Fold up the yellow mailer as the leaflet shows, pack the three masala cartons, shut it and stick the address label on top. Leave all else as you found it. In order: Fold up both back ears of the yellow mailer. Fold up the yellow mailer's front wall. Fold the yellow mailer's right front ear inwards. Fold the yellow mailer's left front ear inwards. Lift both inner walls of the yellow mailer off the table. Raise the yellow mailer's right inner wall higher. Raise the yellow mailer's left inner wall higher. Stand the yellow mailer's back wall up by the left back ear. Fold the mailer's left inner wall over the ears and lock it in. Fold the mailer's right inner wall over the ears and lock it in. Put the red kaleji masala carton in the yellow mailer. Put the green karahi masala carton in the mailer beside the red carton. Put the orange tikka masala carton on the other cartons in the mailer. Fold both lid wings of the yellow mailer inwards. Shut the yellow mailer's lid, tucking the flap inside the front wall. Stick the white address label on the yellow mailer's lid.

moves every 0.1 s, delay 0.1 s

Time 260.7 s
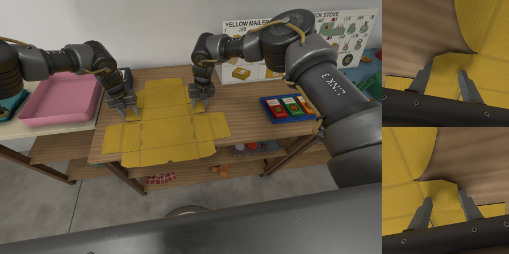C555 R513641383495600499599506516051e557546344 L433641370506600500599494516051e403545319 E492555

R508496513500500502500 L519495517
R509496514 L520495518
R509495513500501502500 L520495518501502498500
R507495512 L519496516
R504496510 L516496512
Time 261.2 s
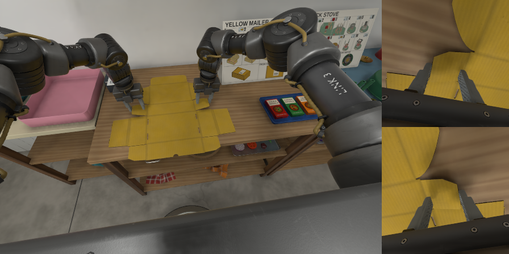C555 R518639389494600499599506514051e558546344 L439639377506600501599494515051e414546323 E492555

R501496507 L513496509
R497493503499500505500 L511494506501501495500
R493490500499500508500 L510491503501500492500
R491490499499499507500 L511490502501500492500
R489490499499499505500 L511491502
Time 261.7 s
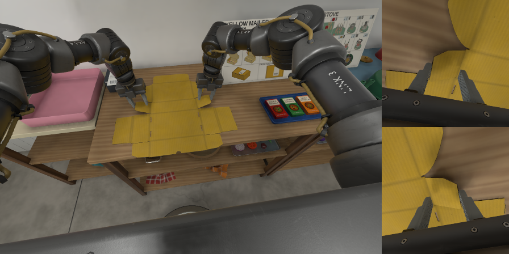C555 R519635390488599499598512514051e561544344 L442635379512599502598488515051e415545323 E492555

R489491499499499508500 L512491502501501492500
R489491499498500512500 L512491502502501488500
R489492499498500510500 L512492502502500489500
R488493499499499507500 L513494502501500493500
R487493498499499509500 L513494502501501491500
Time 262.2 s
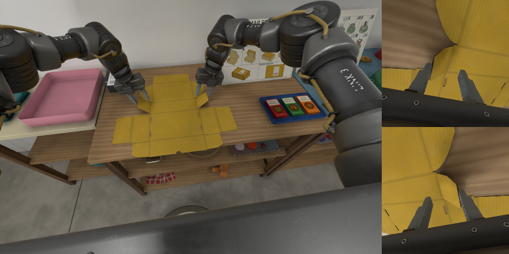C555 R515630390477597497596523514051e566542344 L446630380523597504596477514051e409543322 E492555

R487493499498499512500 L513494502501501488500
R488496499498500510500 L513496502501500490500
R487497499 L513498502
R487498499 L513499502
R486499498 L514500502
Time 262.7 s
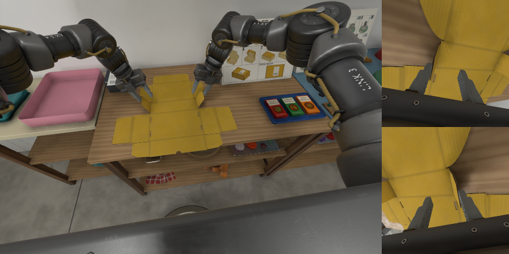C555 R510626389467594496593534513050e570543344 L451626381533594505593467514050e407543321 E492555

R485500498 L515501503
R484501498 L516501503
R483502498499499502500 L517502503500500497500
R482503498499500504500 L517503503500500495500
R482506498499500505500 L517506503500500494500
